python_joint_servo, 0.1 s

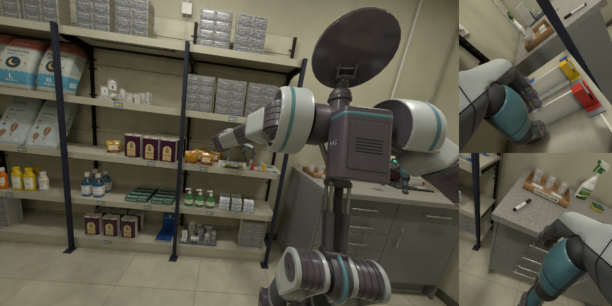R joints -18 41 61 136 75 -90 5, 334 -522 158, -4 14 -99, 100 2 -4, 119, tips 21 -14 152, 30 130 154, 6 130 155. L joints 81 34 -53 53 104 -71 -74, 897 240 88, 14 -18 -97, -20 96 -20, 26, tips 20 -34 153, 30 -80 154, 6 -81 154. Torso joints 522. Base. Camera -584 347 403, 98 5 -20, 8 -99 12
right.servo_j([-0.316, 0.712, 1.060, 2.375, 1.316, -1.576, 0.089])
right.gripper.move(0.119)
right.move_thumb(0.021, -0.014, 0.152)
right.move_index(0.030, 0.130, 0.154)
right.move_middle(0.006, 0.130, 0.155)
left.servo_j([1.422, 0.586, -0.919, 0.925, 1.815, -1.245, -1.296])
left.gripper.move(0.026)
left.move_thumb(0.020, -0.034, 0.153)
left.move_index(0.030, -0.080, 0.154)
left.move_middle(0.006, -0.081, 0.154)
torso.move(0.522)
base.move(0.000, 0.000, 0.000)

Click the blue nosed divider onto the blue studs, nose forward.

right.servo_j([-0.316, 0.712, 1.059, 2.374, 1.315, -1.576, 0.088])
left.servo_j([1.420, 0.634, -0.914, 0.911, 1.830, -1.241, -1.399])
left.gripper.move(0.029)
left.move_thumb(0.021, -0.033, 0.153)
left.move_index(0.030, -0.082, 0.154)
left.move_middle(0.006, -0.083, 0.154)
